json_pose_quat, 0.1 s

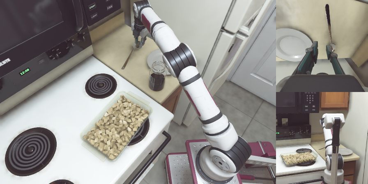R 596 -651 1065, 3 -24 -97, 79 -60 17, 25. Camera 649 207 1780, -3 -58 -81, -100 5 0
{"arm": {"position": [0.596, -0.651, 1.065], "rotation": [0.115, 0.892, 0.435, -0.039], "gripper": 0.025}}

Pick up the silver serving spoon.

{"arm": {"position": [0.615, -0.683, 1.030], "rotation": [0.133, 0.869, 0.475, -0.049]}}
